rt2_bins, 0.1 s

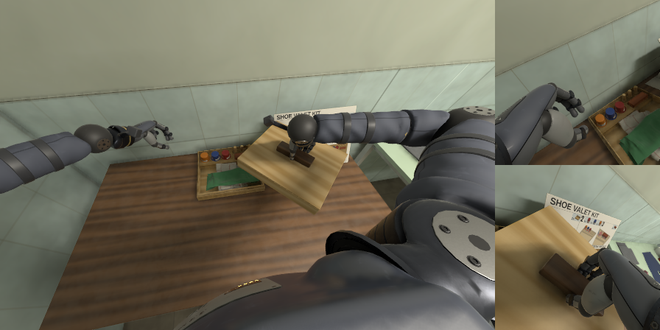R 445 -356 276, 0 0 -100, 59 -81 0, 35, tips 14 23 124, 16 72 125, 4 72 125, -13 71 122, -28 68 109. L 653 80 307, 7 -40 -91, -88 41 -24, 22, tips 15 -28 124, 24 -65 125, 7 -65 125, -10 -40 66, -21 -39 60. Base. Head -22 52. Camera 120 -29 744, 57 -23 -79, -38 -92 0

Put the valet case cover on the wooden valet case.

0 139 139 128 128 129 135 204 128 128 128 128 128 128 128 128 128 128 128 128 128 128 128 128 128 128 128 128 128 195 128 128 128 128 128 128 128 128 128 128 128 128 128 128 128 128 128 128 128 128
